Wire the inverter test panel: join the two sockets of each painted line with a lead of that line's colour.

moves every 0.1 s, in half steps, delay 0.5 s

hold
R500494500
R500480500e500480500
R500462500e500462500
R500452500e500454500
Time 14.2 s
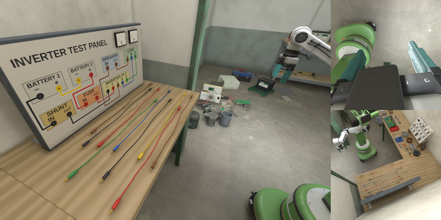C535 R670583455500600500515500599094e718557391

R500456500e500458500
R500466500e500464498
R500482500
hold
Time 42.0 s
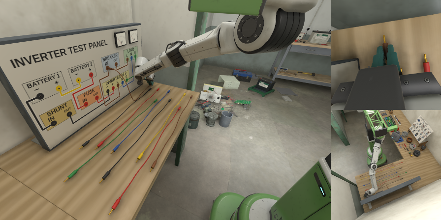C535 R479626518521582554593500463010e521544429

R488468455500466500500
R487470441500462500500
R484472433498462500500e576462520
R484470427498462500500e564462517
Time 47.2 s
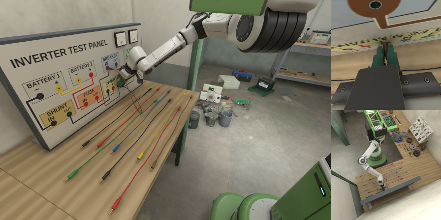C535 R437603454446581522539501592010e546518444

hold
hold
R504498500
R512484495e510482503
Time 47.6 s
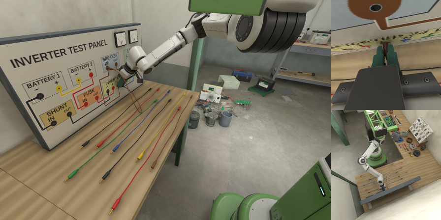C535 R437603454447582522539501592018e545517444

R522468494500502500500
R536456503500514498500
R548458516500526498500
R555470531500534500500
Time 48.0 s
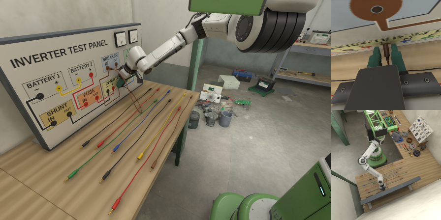C535 R437603454446581522539501592024e546518444

R558488543500538500500e540502503
R556502547500540500500e530508501
R554512550500538500500e528516500
R552520548500538500500e518524500
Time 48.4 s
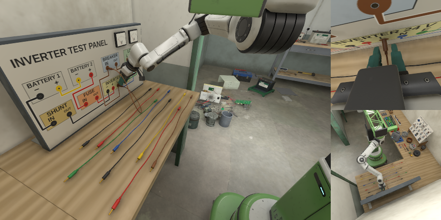C535 R443596455449582526546500589024e552512445

R548522546500540500500
R542528541500540500500
R538522541500538500500
R533528537500538498500e492524497
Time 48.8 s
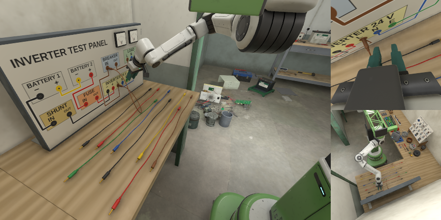C535 R455594463457582539568501573024e559514445

R531526535500538498500e484520497
R527524532500538500500
R525524530500540500500
R520522528500540500500
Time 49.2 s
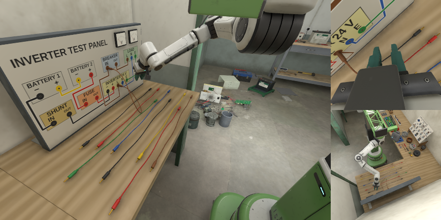C535 R465599473470582549586501551024e562520445

R516522527502538500500e471524492
R516520527500538500500e467520493
R514520527500538498500e463522491
R512520525500538500500e461522491
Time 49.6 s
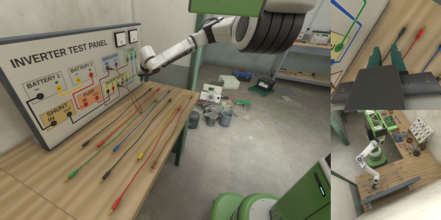C535 R471605481485582555597501525024e558526444

R510518523500538500500
R510520521500538500500
R508524519500538500500
R505524516500532500500
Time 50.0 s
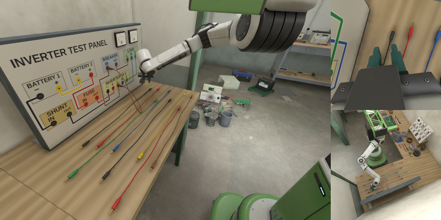C535 R475610487502582557600501496024e552531443

R503524512500526500500
R503524508502518500500
R501522506502510500500
R500512502500504500500
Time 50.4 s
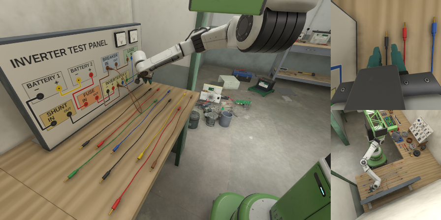C535 R477614491517582554595500469024e543536440

hold
hold
Re498492502
R500500500
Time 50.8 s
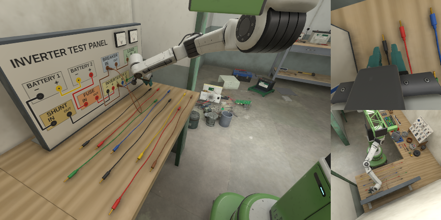C535 R478620494527582551588500453024e536541437

R500500502500498500494
R501504506500494500500
R501514512500488500500
R501532516500486498500
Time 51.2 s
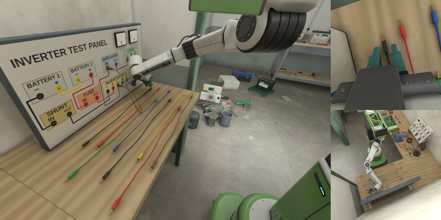C535 R478621494527582550587500452024e536540436

R503538514500490498500
R501530506502494500500
R500518500
R500510500
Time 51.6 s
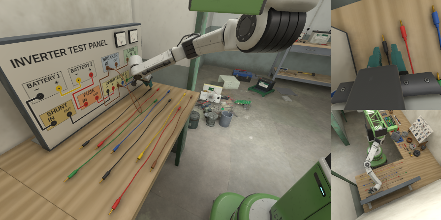C535 R477621495526582551589500454024e536541436

hold
hold
R500500500500500500482
hold
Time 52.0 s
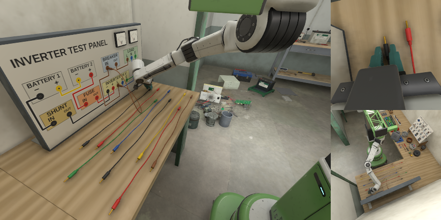C535 R478628497523582553592500460018e535544435

hold
hold
hold
hold
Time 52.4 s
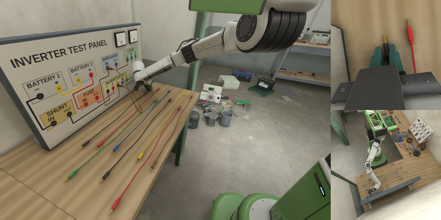C535 R478629497523582553592500460018e535545434

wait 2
R502484498
R502464498e517474515
R503438492498492500500e534456527
R504422482498484500500e551442534
R507412463500474500500
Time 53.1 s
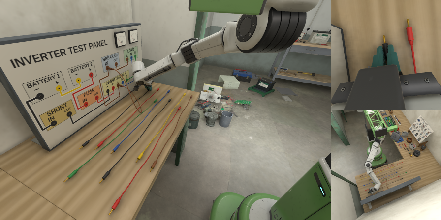C535 R478629497523582553592500460011e535545434

R507414443500468500500
R504418429500466500500
R500424424500464500500e557446515
R495428418500462500500e547442512
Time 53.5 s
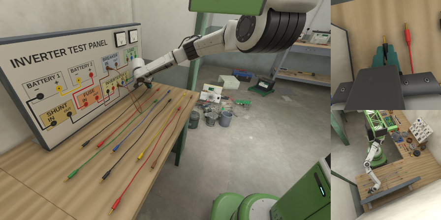C535 R478620496521582554593500464011e542537439

R491430416498462500500
R483432415498462498500
R477432418500462500500e512456503
R473434420500462500500e504452504
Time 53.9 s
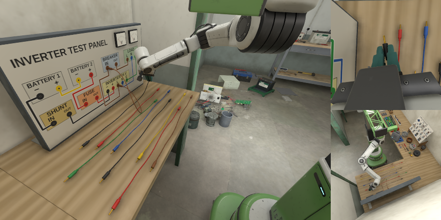C535 R479602484508582557599500486011e557525444

R467434424500462500500e500452502
R464438427500462500500e496458500
R460438429498462500500e492458499
R458442433498462500500e484460495
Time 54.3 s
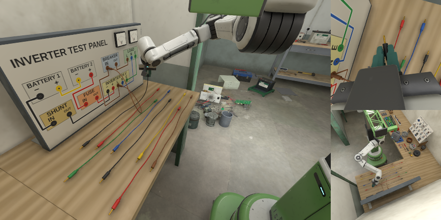C535 R477588466492582557599500514011e563515445

R454446436500462500500e482464498
R453454440500462500500e478468496
R451462444500462500500e480474498
R452476452500462500500e478484496
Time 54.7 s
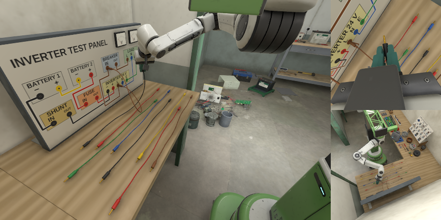C535 R470574450476582553591500541011e563506445

R454492456500464500500e478494498
R457520462498464500500e486518503
R463548469498464502500e488538503
R476578480500468502500e499558506
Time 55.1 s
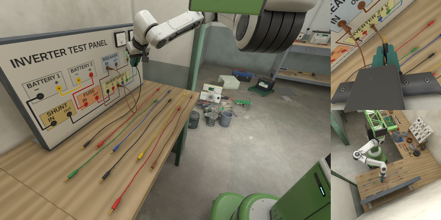C535 R460564437463582544576500564011e558499445

R489598487500474500500e500574504
R496608494500482500500e502582500
R496606500500490500500e498582496
R481600510e483578491
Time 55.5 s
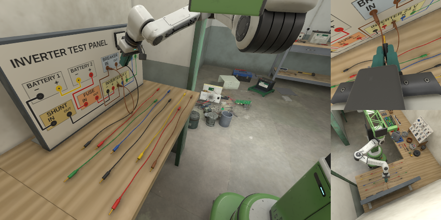C535 R450565428453582532557500583011e554501445

R463590517e469566489
R452562522e457542488
R450534522e457520490
R458512520
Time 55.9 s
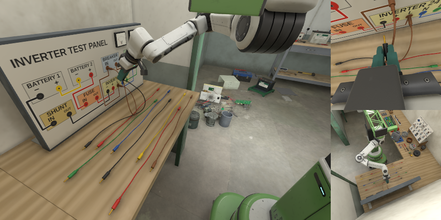C535 R448585426448582524542500591011e554518445

R471504513
R485500507
hold
hold
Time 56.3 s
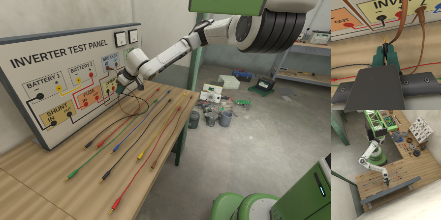C535 R440602429448582523541500591011e546527442

hold
hold
R496500502500498502500
R490500505
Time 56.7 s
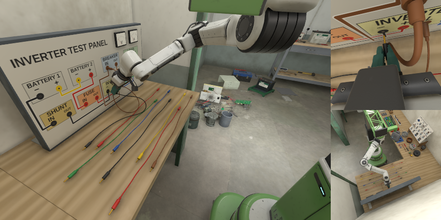C535 R434603432448582523541500591011e543528442

R485500507
R480500506500498500500
R482500506
R483498508
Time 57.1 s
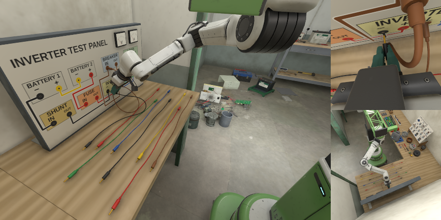C535 R434603432448582523541500591011e543528442

R483498508500500502500
R483498508502500504500
R481498510503500506500e492504497
R481498510503500506500
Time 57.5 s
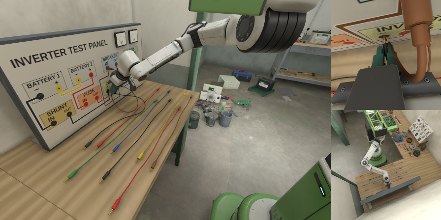C535 R431603433447582522540501592011e540528441

R485496507
hold
hold
hold
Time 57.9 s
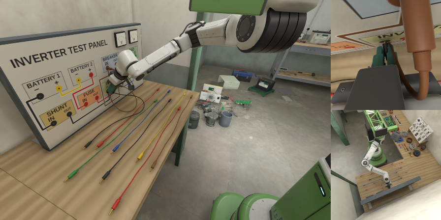C535 R429603434447582523540501592011e539528441

hold
hold
R492498505502500502500
R498498502500500500514
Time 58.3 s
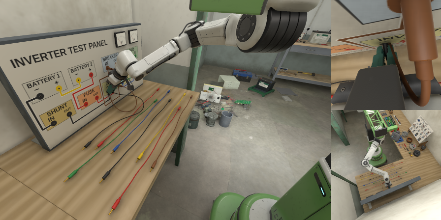C535 R428603434446581523540501592011e538528441

hold
R498498500
hold
hold
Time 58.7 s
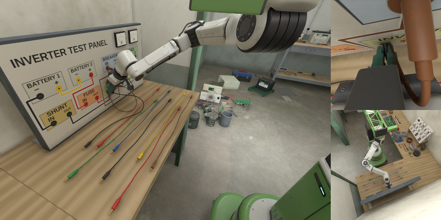C535 R428603434447581523540501592011e538527441

hold
R504498500
R519492492
R539486483
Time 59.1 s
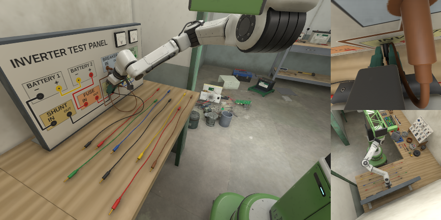C535 R428603434447582522540501592024e538527441

R562482473e551488514
R576476467
R572452468
R558426471500498498500
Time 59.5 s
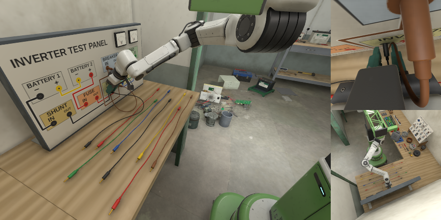C535 R430602434447581523540501592025e540527441

R534406475500492498500e527422510
R512398473500486500500
R491404465500476500500e500406502
R482420455500466498500e488408495
